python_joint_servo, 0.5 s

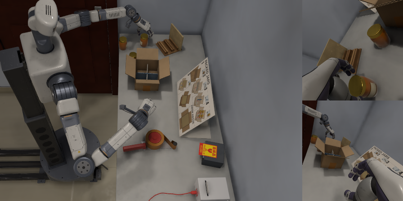R joints -8 54 15 121 91 -61 -16, 448 -284 222, 10 41 -91, 78 53 33, 31, tips 15 24 124, 24 70 126, 6 69 125, -10 41 66, -21 39 59. L joints 60 38 -51 48 79 -53 -48, 728 371 98, 11 13 -98, -76 65 0, 61, tips 15 -8 125, 23 -84 125, 6 -85 125, -10 -40 66, -22 -39 60. Torso joints 748. Base. Camera 53 -1085 1550, 28 51 -81, 92 -39 7
right.servo_j([-0.140, 0.947, 0.270, 2.108, 1.594, -1.070, -0.281])
right.gripper.move(0.031)
right.move_thumb(0.015, 0.024, 0.124)
right.move_index(0.024, 0.070, 0.126)
right.move_middle(0.006, 0.069, 0.125)
right.move_ring(-0.010, 0.041, 0.066)
right.move_little(-0.021, 0.039, 0.059)
left.servo_j([1.039, 0.660, -0.894, 0.838, 1.376, -0.929, -0.831])
left.gripper.move(0.061)
left.move_thumb(0.015, -0.008, 0.125)
left.move_index(0.023, -0.084, 0.125)
left.move_middle(0.006, -0.085, 0.125)
left.move_ring(-0.010, -0.040, 0.066)
left.move_little(-0.022, -0.039, 0.060)
torso.move(0.748)
base.move(0.000, 0.000, 0.000)

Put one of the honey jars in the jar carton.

right.move_little(-0.021, 0.039, 0.060)
left.servo_j([1.029, 0.639, -0.887, 0.793, 1.383, -0.911, -0.868])
left.move_thumb(0.014, -0.008, 0.124)
